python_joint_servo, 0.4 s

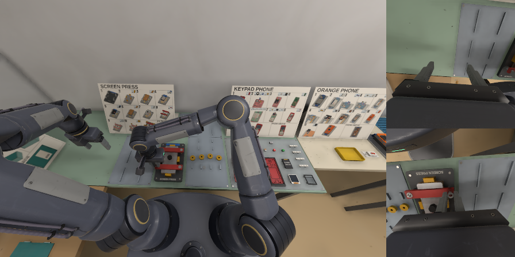R joints -28 68 51 90 -58 74 -83, 289 192 70, 0 0 -100, -3 100 0, 15. L joints 25 6 -10 103 -18 61 -27, 336 456 141, -1 0 -100, 0 -100 0, 82. Torso joints 481. Base. Camera 48 5 665, 62 2 -79, 3 -100 0
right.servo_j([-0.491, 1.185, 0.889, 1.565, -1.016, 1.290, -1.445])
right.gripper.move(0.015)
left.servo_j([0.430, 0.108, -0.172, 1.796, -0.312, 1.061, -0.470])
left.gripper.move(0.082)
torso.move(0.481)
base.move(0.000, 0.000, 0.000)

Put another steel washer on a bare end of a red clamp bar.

right.servo_j([-0.491, 1.195, 0.873, 1.583, -1.036, 1.266, -1.431])
right.gripper.move(0.010)
